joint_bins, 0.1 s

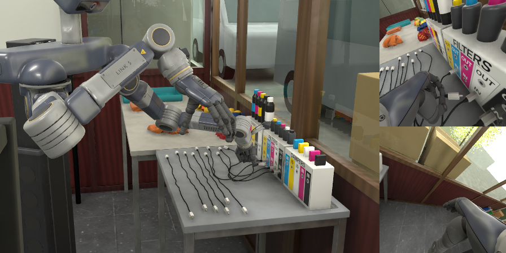R joints 48 96 -56 97 72 -97 43, 520 -211 395, 0 0 -100, 100 0 0, 96, tips 15 -12 123, 21 106 124, 4 106 125, -13 107 122, -28 104 102. L joints 62 52 -75 67 13 -86 126, 515 527 38, 36 7 -93, 42 -90 10, 0, tips 15 -40 106, 21 -50 108, 6 -44 68, -10 -41 61, -22 -40 55. Torso joints 608. Base. Camera 796 -1157 692, -31 91 -28, 95 32 0

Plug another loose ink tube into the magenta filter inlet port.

128 128 128 128 128 128 128 255 128 128 128 128 128 128 128 128 128 128 128 128 128 128 128 133 128 121 137 129 131 121 1 128 128 128 128 128 128 128 128 128 128 128 128 128 128 128 128 128 128 128
